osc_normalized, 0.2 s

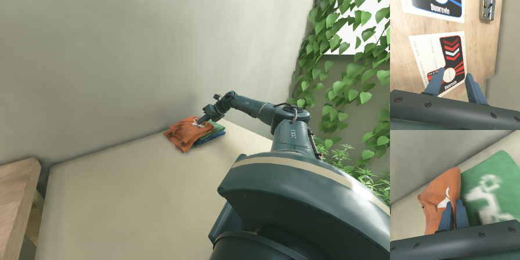R 459 -691 70, 72 15 -68, -26 -85 -46, 7. L 445 250 192, 60 -17 -78, 61 -54 58, 44. Base. Head -56 28. Camera 80 -76 407, 49 -73 -47, -83 -56 0

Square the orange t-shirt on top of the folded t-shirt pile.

[-0.007, -0.018, 0.000, -0.006, 0.009, 0.003, 0.91, 0.000, 0.000, 0.000, 0.000, 0.000, 0.000, 0.20, 0.000, 0.000, 0.000, 0.000, 0.000]
